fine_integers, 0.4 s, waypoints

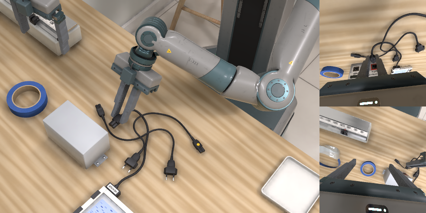R 647 -322 186, 0 0 -100, 0 100 0, 128. L 668 -70 43, 49 -8 -87, 15 99 0, 22. Camera 1250 417 1170, -49 -30 -82, -54 84 1
64748,-32210,18603,-2,-31405,-19,12800,66818,-6984,4287,2009,26128,-602,2162

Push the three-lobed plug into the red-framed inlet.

64743,-32171,18614,0,-31415,-4,12800,67786,-7031,4350,1853,25797,-666,68
